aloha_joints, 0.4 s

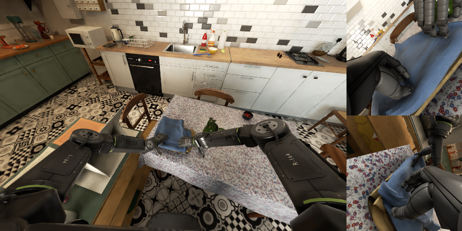R joints 75 21 -132 73 10 1 45, 529 -55 28, 34 -3 -94, 9 100 0, 44, tips 13 11 104, 18 68 105, 3 68 105, -11 68 102, -23 69 91. L joints 62 26 -120 71 144 24 -52, 565 84 15, 27 -16 -95, -81 49 -31, 13, tips 12 -26 104, 18 -52 105, 3 -52 105, -11 -53 102, -23 -54 92. Torso joints 857. Base. Head 3 46. Camera 135 4 728, 69 4 -72, 5 -100 0
[1.090, 0.453, -2.101, 1.235, 2.521, 0.416, -0.912, 0.16, 0.012, -0.026, 0.104, 0.018, -0.052, 0.105, 0.003, -0.052, 0.105, -0.011, -0.053, 0.102, -0.023, -0.054, 0.092, 1.304, 0.358, -2.300, 1.281, 0.174, 0.011, 0.791, 0.54, 0.013, 0.011, 0.104, 0.018, 0.068, 0.105, 0.003, 0.068, 0.105, -0.011, 0.068, 0.102, -0.023, 0.069, 0.091, 0.857, 0.000, 0.000, 0.000, 0.052, 0.801]

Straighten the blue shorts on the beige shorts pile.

[1.086, 0.453, -2.098, 1.231, 2.515, 0.414, -0.909, 0.21, 0.012, -0.022, 0.104, 0.018, -0.052, 0.105, 0.003, -0.052, 0.105, -0.011, -0.053, 0.102, -0.023, -0.054, 0.092, 1.286, 0.356, -2.292, 1.261, 0.169, 0.016, 0.784, 0.55, 0.013, 0.011, 0.104, 0.018, 0.068, 0.105, 0.003, 0.068, 0.105, -0.011, 0.068, 0.102, -0.023, 0.069, 0.091, 0.857, 0.000, 0.000, 0.000, 0.051, 0.801]
